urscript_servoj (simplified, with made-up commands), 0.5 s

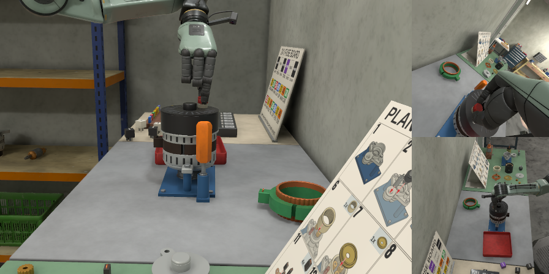R joints 5 33 66 -37 -109 100, 641 -170 199, 0 0 -100, -41 -91 0, 9, tips 18 36 149, 21 75 150, 8 52 90, -13 49 80. Torso joints 817. Base. Camera 237 -950 323, 45 86 -25, 89 -46 2
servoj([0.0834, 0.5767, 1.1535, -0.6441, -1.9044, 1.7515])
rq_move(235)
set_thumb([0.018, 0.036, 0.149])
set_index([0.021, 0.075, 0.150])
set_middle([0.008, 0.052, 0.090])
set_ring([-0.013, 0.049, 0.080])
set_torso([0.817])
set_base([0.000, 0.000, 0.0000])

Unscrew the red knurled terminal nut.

servoj([0.1228, 0.3287, 1.5526, -0.5664, -1.5551, 1.0155])
rq_move(255)
set_thumb([0.021, 0.054, 0.144])
set_index([0.024, 0.060, 0.145])
set_middle([0.008, 0.052, 0.082])
set_ring([-0.013, 0.049, 0.073])
set_base([0.000, 0.000, -0.0002])
